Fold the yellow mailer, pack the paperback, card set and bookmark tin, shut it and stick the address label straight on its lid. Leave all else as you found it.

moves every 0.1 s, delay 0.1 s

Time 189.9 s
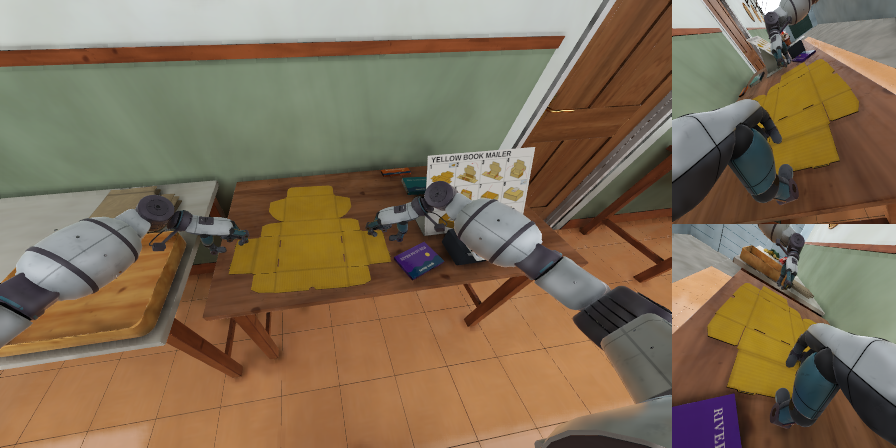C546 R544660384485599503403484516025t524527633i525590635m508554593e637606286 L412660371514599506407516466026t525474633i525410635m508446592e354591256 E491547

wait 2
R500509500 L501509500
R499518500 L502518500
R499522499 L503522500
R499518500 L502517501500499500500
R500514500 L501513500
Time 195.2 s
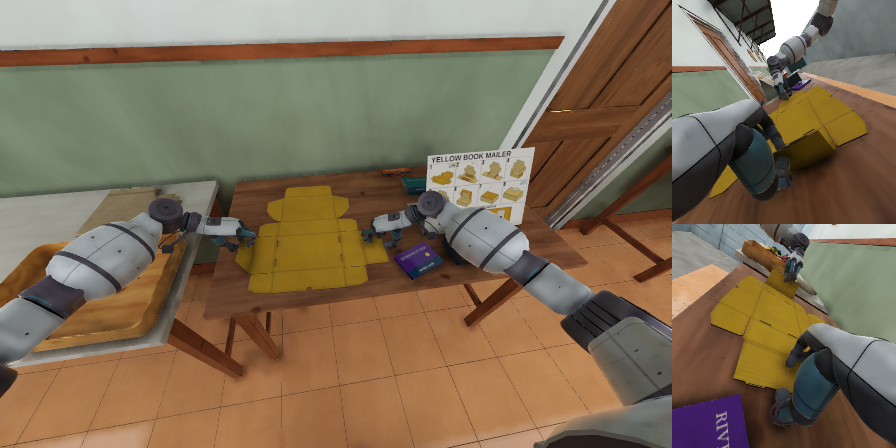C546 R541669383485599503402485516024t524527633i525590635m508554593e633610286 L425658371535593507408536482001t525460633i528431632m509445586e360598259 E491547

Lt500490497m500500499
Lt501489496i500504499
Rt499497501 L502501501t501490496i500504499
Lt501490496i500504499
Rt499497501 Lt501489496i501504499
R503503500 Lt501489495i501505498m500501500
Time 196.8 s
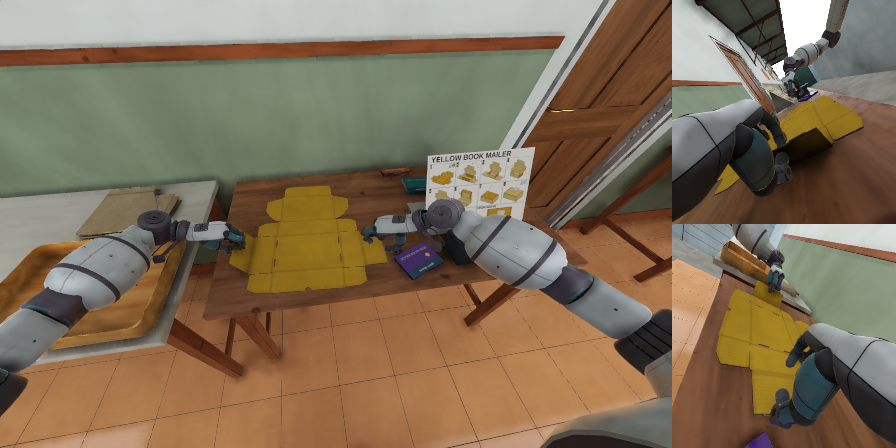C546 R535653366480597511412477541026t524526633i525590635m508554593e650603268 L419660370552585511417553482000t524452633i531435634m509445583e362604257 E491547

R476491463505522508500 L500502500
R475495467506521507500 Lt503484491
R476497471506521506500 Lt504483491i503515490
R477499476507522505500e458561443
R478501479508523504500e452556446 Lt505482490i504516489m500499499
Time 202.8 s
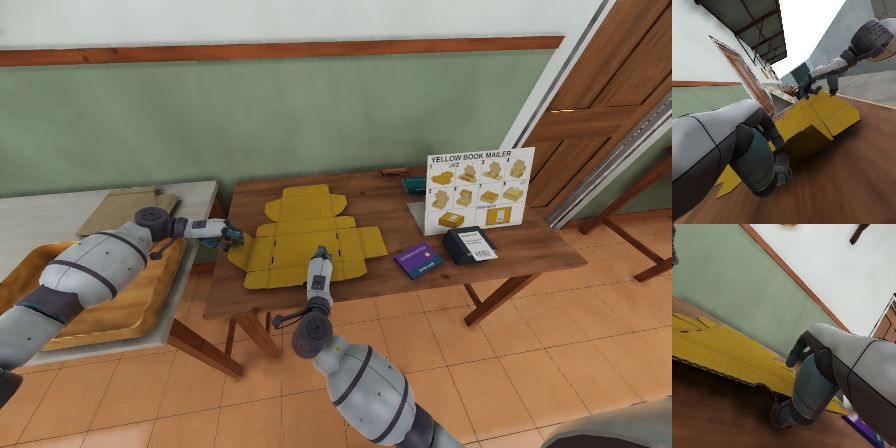C546 R491659352510573568511431572026t524526633i525590635m508554593e575658227 L419657371550586510416551483000t524455634i528434634m509444578e361601257 E491547

L496496500i500499500
Rt501498500 L492492500t500504500i499495500
L487485499t500508499i498489500m500501506
L486473498499500504500t500512500i498486501m500500507
L493456498498502512500t500511501i498487501m500500507e481468500
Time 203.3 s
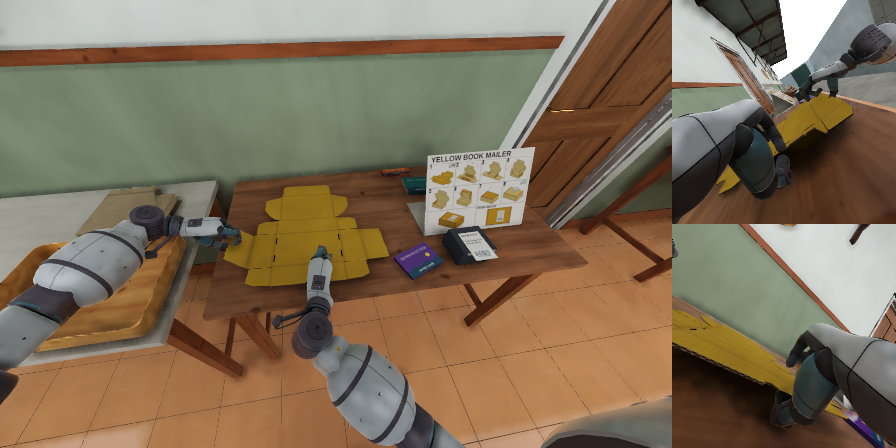C546 R491659352510572568511431572026t524526633i525590635m508554593e575658227 L415653370550586510416551483005t524461634i527426634m509445581e358598256 E491547

R500502500 L513450501497504518500t500510501i499489501m500500508e483462509
L540460505497504519500t500510500i499490500e494469521
L562481509497504518500t499510504i498489503m500501506e509484532
L572493514498503515500t496511511i497489509e519493540
L573499515498503514500t497510515i497490514e526497543
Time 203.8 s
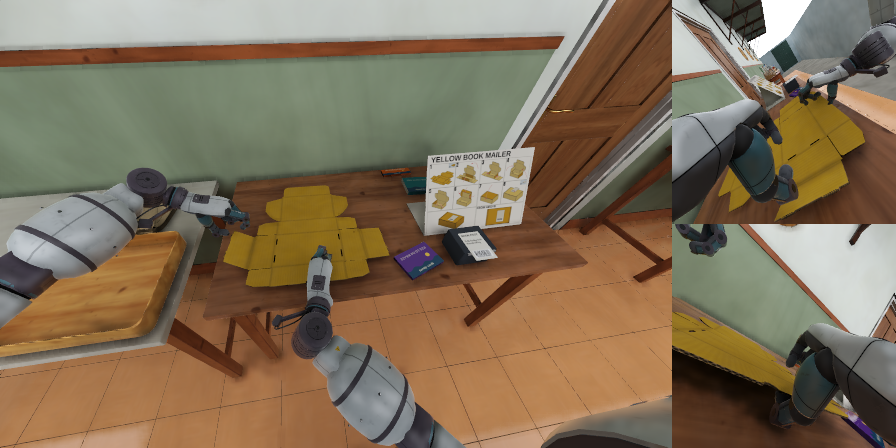C546 R491659352510572568511431571026t525526633i525590635m508554593e575658227 L429636372523597503404523487030t524477637i524408637m509446592e358586268 E491547

L572503514498502513500t499509513i498491515e530499545
L568506513499502512500t501510508i499494509e533499544
L559517512499502510500i500493505e534502539
L544526511499502508500t502503502
L525535509t502501501i500497501
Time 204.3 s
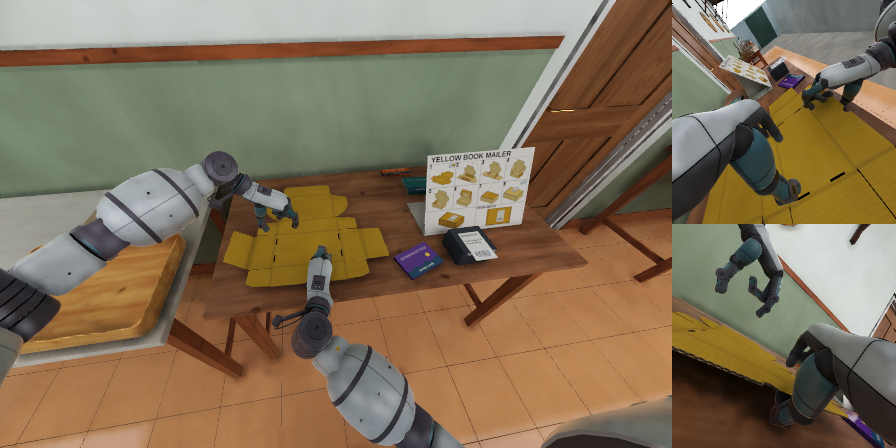C546 R491659352511572568511431572026t525526633i525590635m508554593e575658227 L462641379502600500400502490052t522492653i521393654m509446593e374586288 E491547

L510539506
L501537503t498501500
L499531503
L500526501
L500522501
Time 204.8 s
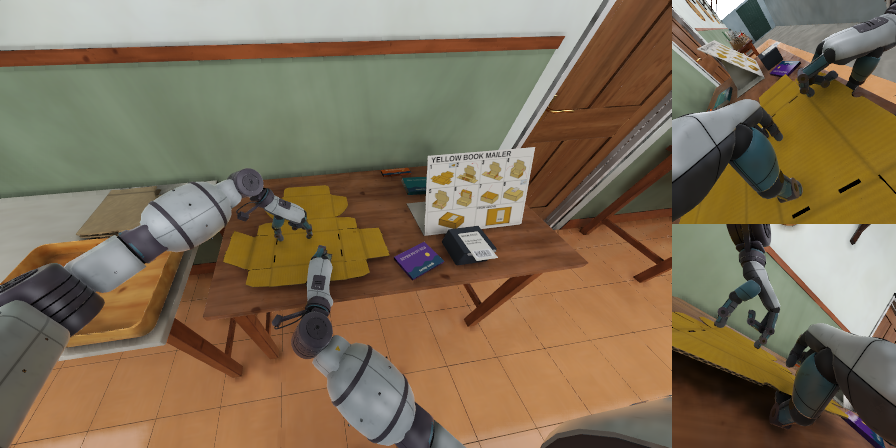C546 R491659352510572568511431572026t524526633i525590635m508554593e575658227 L466658381500600499400500491053t522492654i521392655m509446593e380594289 E491547

L500520500e502505498
Rt500499501 L499517500
L499516500
L499517500t499499500
L498516500
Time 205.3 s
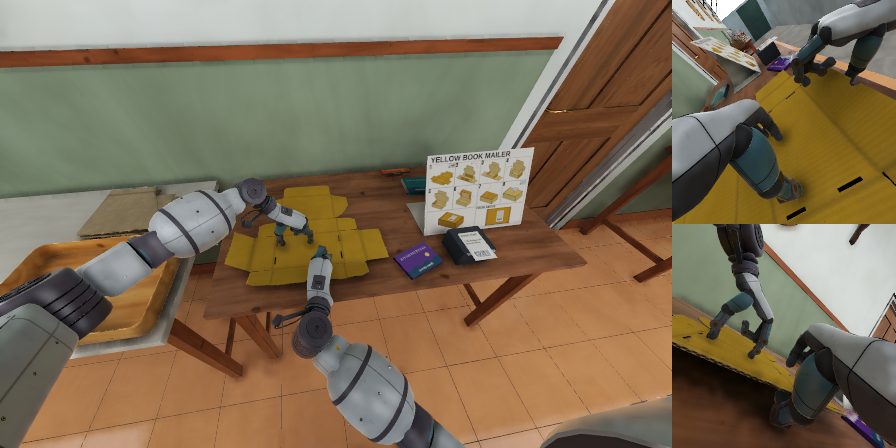C546 R491659353510572568511431571026t525526635i525590635m508554593e575658228 L466664382500600500400500491054t522493653i522392655m509446593e381596290 E491547

Rt499499498
Lt498498500
hold
Rt499498498 Li499499500
Lt498498500
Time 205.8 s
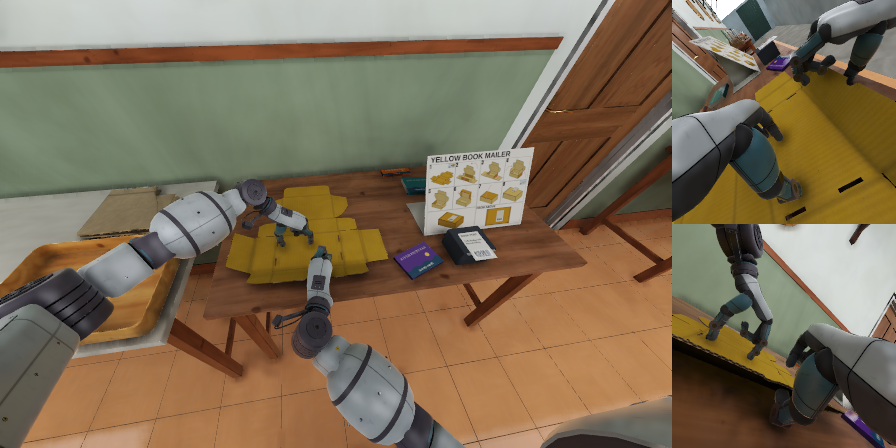C546 R491659352510572568512431572025t525527634i525590635m508554593e575658228 L466664382500600500400500491054t522493653i522392655m509446593e381596290 E491547

hold
hold
R504497500493500501500e507499510 Lt498498500
R508492500486500502500e510498520
R507489504485501502500e503499523 Lt498498500
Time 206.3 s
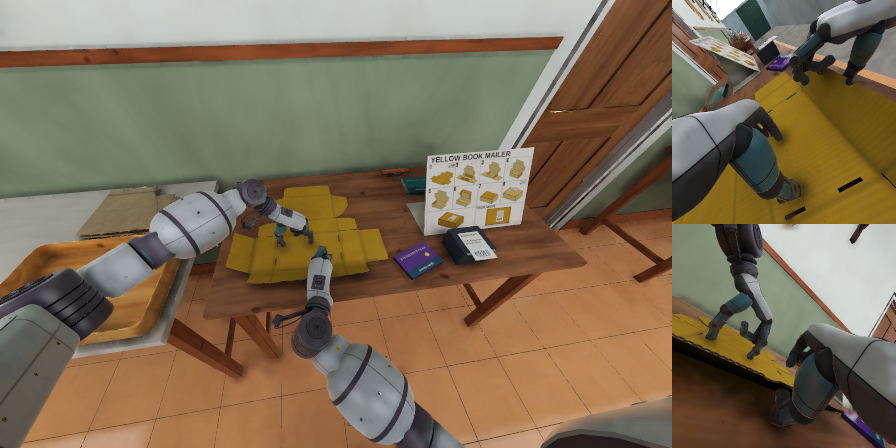C546 R492659352510577563512436576028t524523633i525590635m508554593e577658231 L466665381500600499400500491053t522492653i521391654m509446593e381596290 E491547

R503489508488502502500e496499525
R499491509489503502500t500502499e493498529 Li501501500
R499491510490504502500t500503498e490498528
R499493511489505502500t500504498e488498530 Lt497499500i502501501
R499493513489505502500e490496534 Li502502501
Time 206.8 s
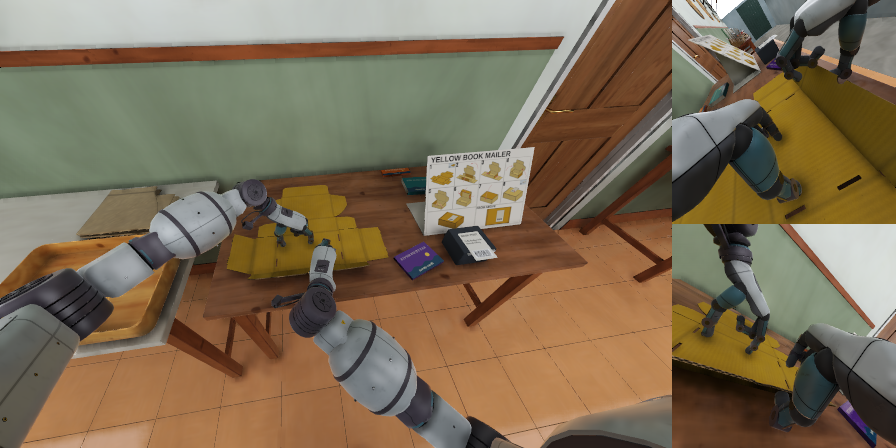C546 R493655354509588547518452586028t524524633i525590635m508554593e574657244 L466665382500600500400500490053t522492653i520391654m509446593e381596289 E491547

R499493514489506503500e493494539
R499493516491506503500e493493538
R499494519495508501500e487494531 Lt496499500
R498493524499509500500t500502500e479496524 Li502502500
R498497527502511499500e475497518
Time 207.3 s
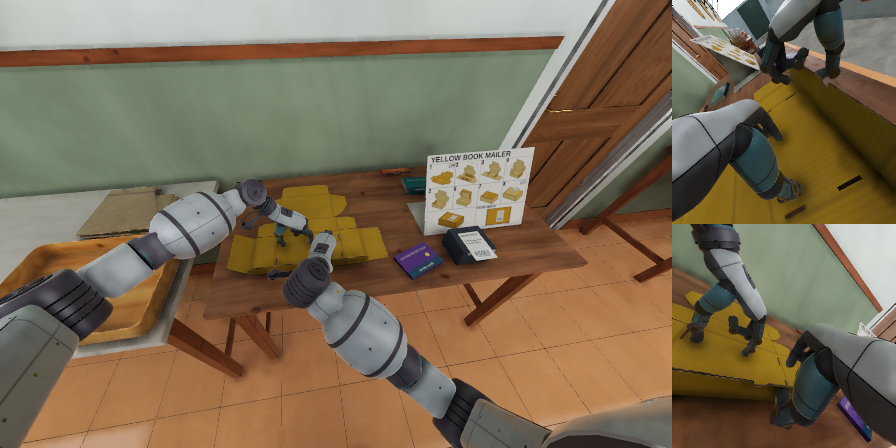C546 R493653361511593534529464589027t524525633i525590635m508554593e569654260 L466665382500600500401500490053t522492653i520391655m509446593e381596289 E491547

R498502527503511499500e476498515 Lt496499500i503503500
R498508524503510498500 Li503503501
R498513521503508498500 Lt496500500
R499514517
R499514514502502499500t501500500 Li503503501
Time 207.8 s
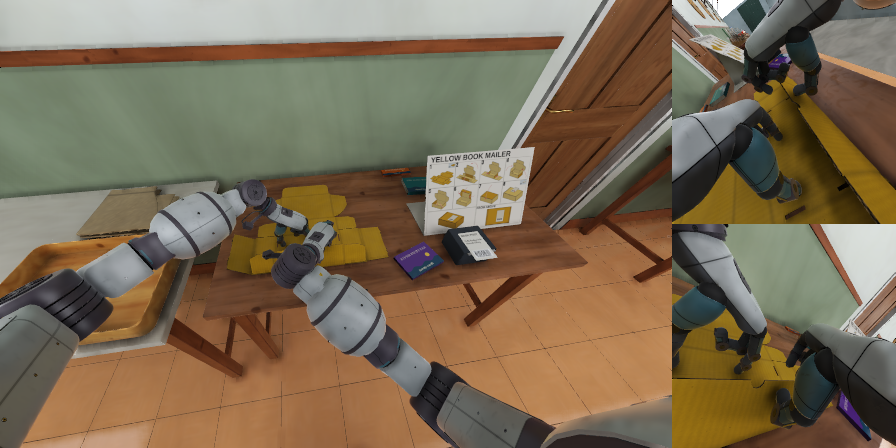C546 R492654372518591536542459581025t523527633i525590635m508554593e560653265 L466665382500600500401500490053t522492653i521391655m509446593e381596289 E491547

R500512511 Li502504501
R500511508
R500509507t502499502
hold
Rt503498503
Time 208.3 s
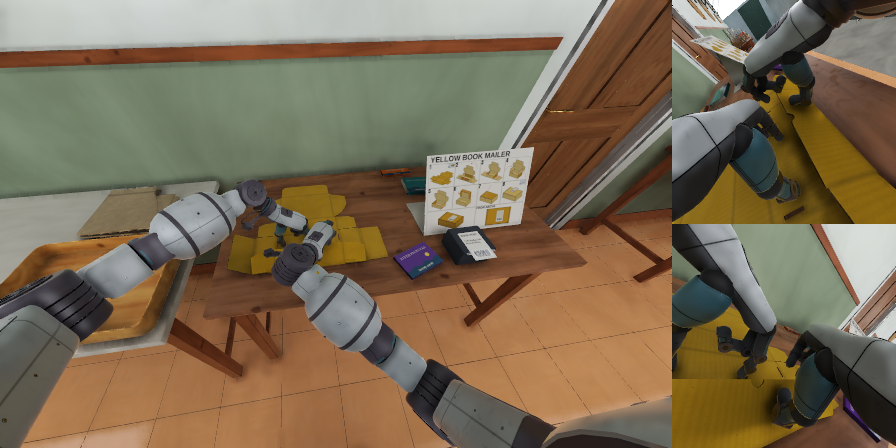C546 R492657375519591537542458581024t522527631i525590635m508554593e559653266 L466665382501600500401501490052t520492653i522392655m509446593e381596290 E491547

Li501502500
Rt504498503 Lt498500501
R502503503500499499500
R503494499499497500500t505498503 Li501502500
R504486491498494500500t504498503e514500499 Lt500501500i500501500
R504481483497491501500e519500496 Lt501496500i500504500m500500499
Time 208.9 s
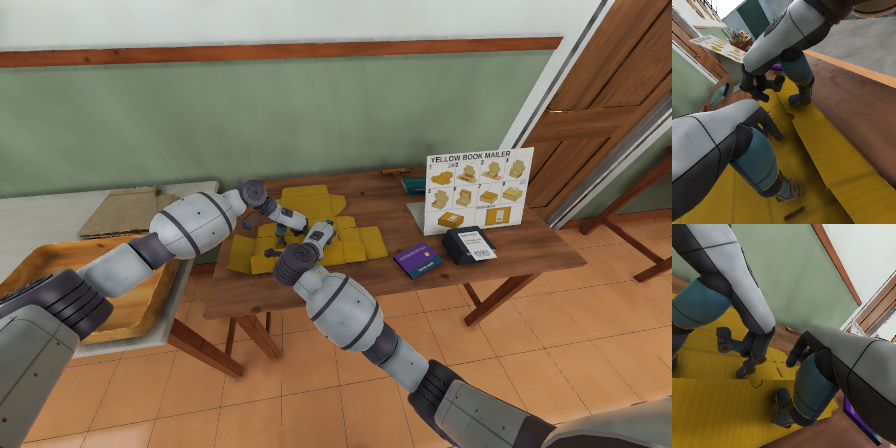C546 R492655374517591537540460582026t525526634i525590635m508554593e562653265 L466664381500600500400500490052t520492654i522393655m509446593e381596290 E491547

R504484477496489501500e522501491 Lt501491499i500509500m500500496
R503490473496489501500e522502487 Lt501487499i500513500
R505490473496490501500t499497501i499503501e523501487 Lt501488500i500512500m500500496
R509481473497492501500t497492507i498506506e521500491 Lt501491500i501508500m500500496
R522478473496490501500t494489512i497509512 Lt500495500i500504500m500500496
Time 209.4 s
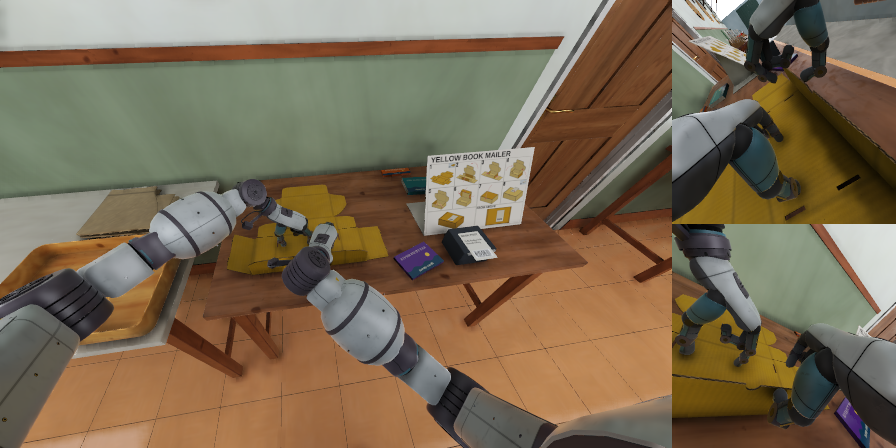C546 R495647361509594534525465590029t526523635i525592636m508554593e573653261 L466665382500600500400500491048t521489653i521396655m509446588e381596290 E491547

R539488470493485500500t495494511i497508512 Lt500498500i500501500m500500496
R554499469490481500500t496499507e579485476 Lt500499500i500500501m500500496
R559504469490479501500t498502502e591475473 Lt500501500i500499500m500499499
R553512473491481501500 Lm500500501
R543525480492484500500t501500500 Lt500501500i500498500m500500504
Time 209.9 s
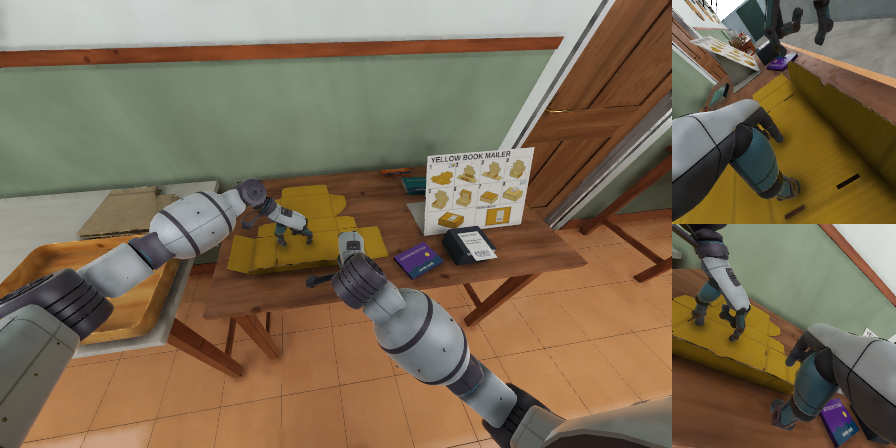C546 R516643345500597524498476597041t520516648i521601649m508554593e609645249 L466665382501600500400501491048t522490653i521397655m509445583e381596289 E491547

R528535491494489500500t501498500 Li500497500m500500504
R514540501 Lt500501500m500500504
R504533509 Lm500500503
R499518516 Li500497500
R498503523 Lm500500502
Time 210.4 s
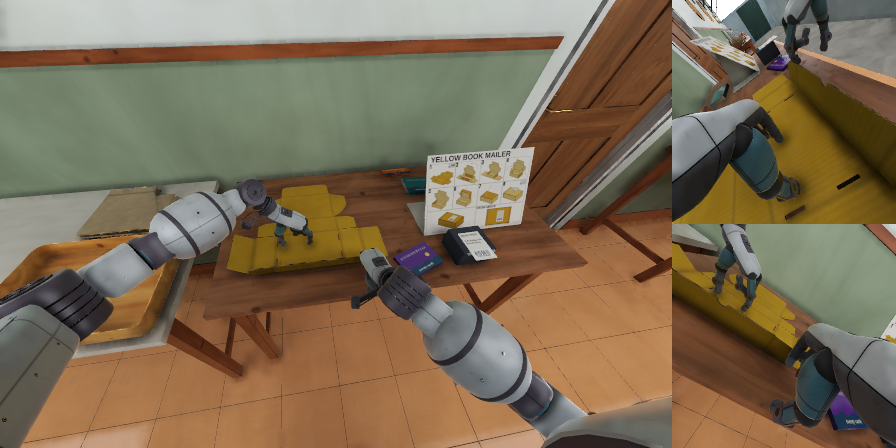C546 R526659343498598517486482597042t521515648i521601649m508554593e621640241 L466664382500600500400500491048t521490653i521396654m509446589e381596289 E491547

R497496528e494500523 Li500497500
R495495530
R490494530
R483495527 Lm500500501
R476494523i500501501
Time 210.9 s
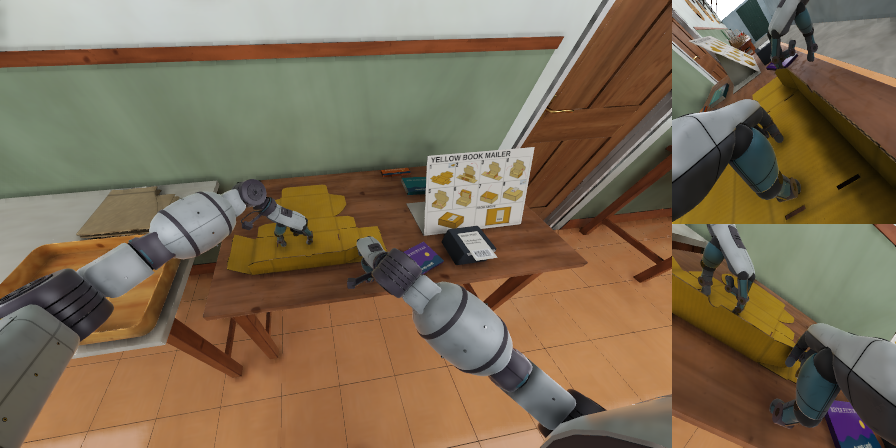C546 R523657356498598517486482597042t521515648i521600649m508554593e614641254 L466665382500600500400500491048t521490653i521396654m509446590e381596289 E491547

R472495516
R469496509
R469499502e474508513
R468500496
R471502490
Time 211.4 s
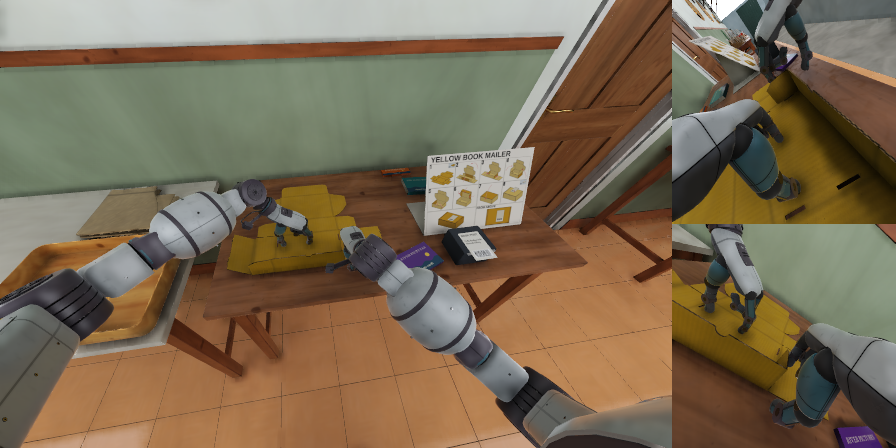C546 R509655361498598517486482597042t521515648i521601650m508554593e601645262 L466665382500600500400500491048t521490653i521396654m509446591e381596289 E491547

R474504484i501501499
R480505481i501500499
R485506480
R490507482
R493507484
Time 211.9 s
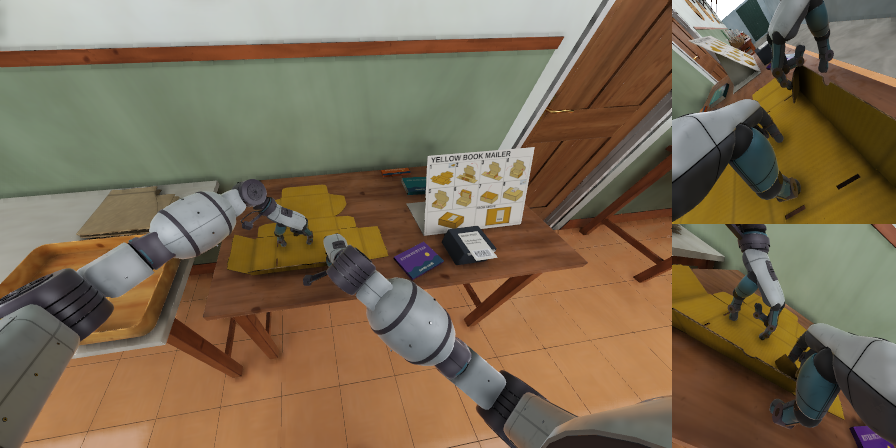C546 R498656352498598518486482597043t521515648i522602649m508554593e594649257 L466665382500600500400500491048t521490653i521396654m509446591e381596289 E491547

R497505490i500499500
hold
R500502500
hold
hold
Ri500498500
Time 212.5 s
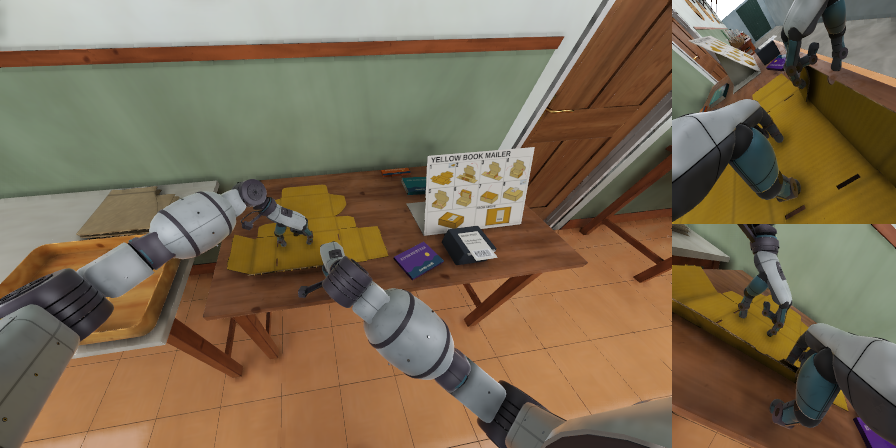C546 R497657348498598518486482597043t521515648i522602649m508554593e594650255 L466665382500600500400500491048t521489653i521396654m509446591e381596289 E491547

hold
R500503502
Re503498503
hold
R500501502
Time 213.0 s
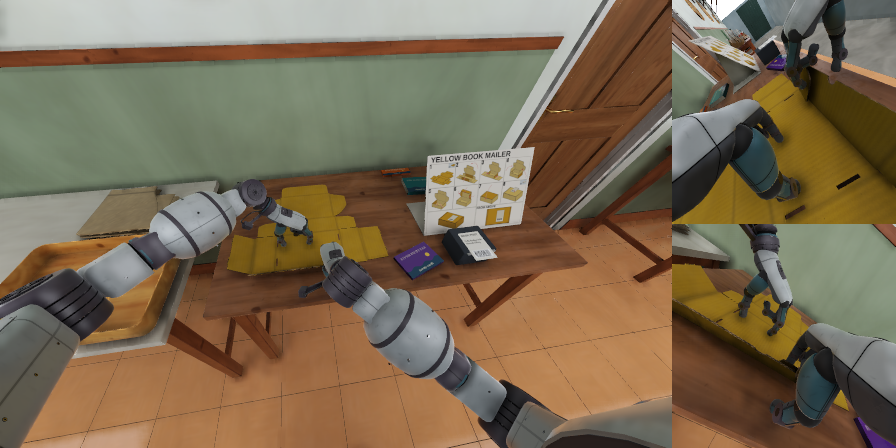C546 R497658348498598518486482597042t521515648i522601649m508554593e595650256 L466665382500600500400500491048t521489653i521396654m509446591e381596289 E491547

hold
Ri499500501
R501499508
R505496521
R512492531 L501509501500498500500t500502500i500496500
R521489532 L503507502500495500500t500504500i500495500m500500501
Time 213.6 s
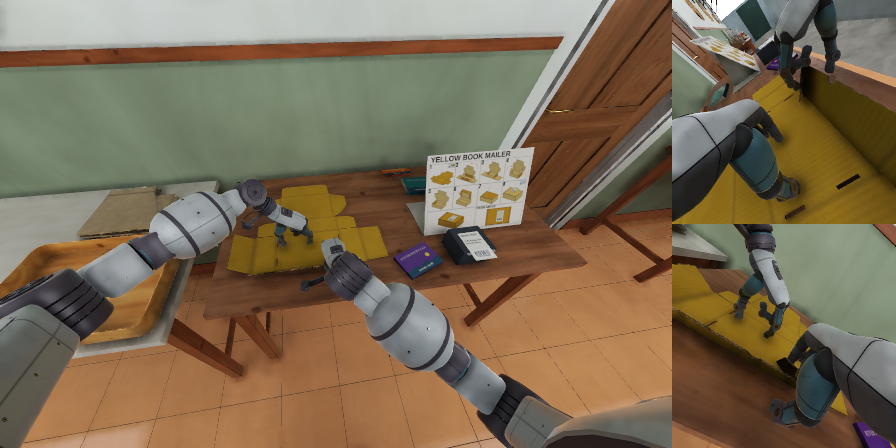C546 R499656355498598518486482597042t521515648i521601650m508554593e595648260 L466665382500600500400500490048t521490653i522396654m509446591e381596289 E491547

R528482525i500500499 L503501502500495500500t500505500i499493500m500500502
R532470516e522486514 L502492501i499493500
R524463510500499500500t500498504i500504504e517486517 L501478501t501495498i500505495
R508462507500498500500t500494505i500507505e505489522 L500462501i500506499
R494471507499491499500t497494504i500506504 L498453496500499500500t500493498i500506498
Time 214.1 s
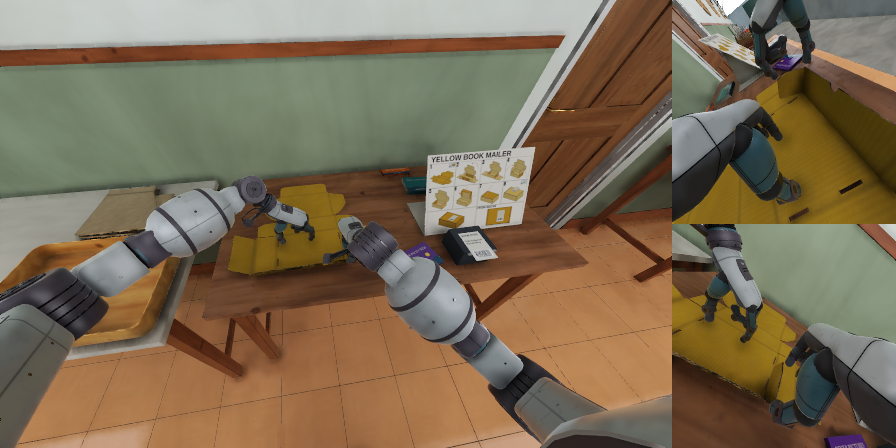C546 R510641363497598518484482597047t521512651i521605653m508554593e602642268 L467656382500600500401500486048t522489652i521397652m509446593e379593289 E491547

R489484508498481498500t500496502 L495449489500497500500t500494499i500504500
R489494511497473497500t502498501 L491455483500490499500t500489502i501512499m500500497e472480484
R489500513497470497500 L489472476501480498500t500500499i500501498m499500500
R488502514497469498500t501499500 L486490469502472498500t500498501i500501500m500500499
R486503515497469498500 L483500463503468498500t501495500i501504499m500500498
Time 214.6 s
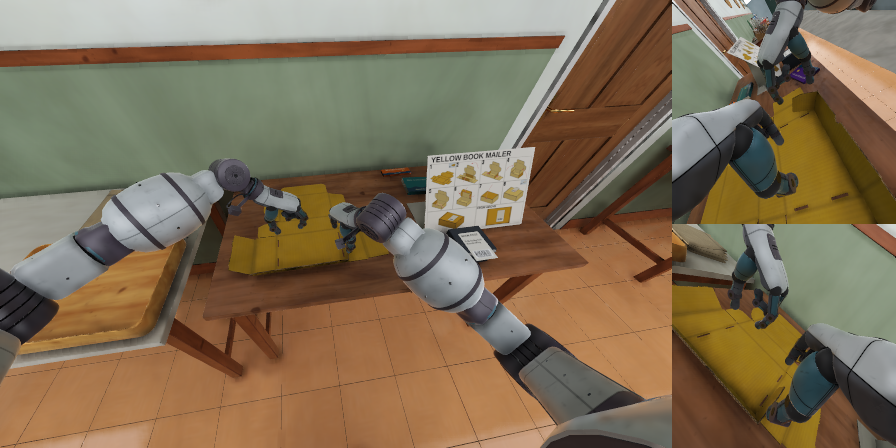C546 R504637368496599512444488582053t522508654i521608655m508554593e609632281 L463639373501600502408502462039t522483651i522402651m508446592e364585278 E491547

R485502516497469498500t499500500 L481504460503467497500t500503498i500497499m500500501
R485503516497470498500 L481505459503468497500t500501501i500500499m500500501
R486504516497470499500 L482506458503468497500t500497500i500503499m500500498
R486504516497469498500 L483506459504468497500t500491501i501510499m500500496
R486504515497469498500 L483506459504468497500i501508499
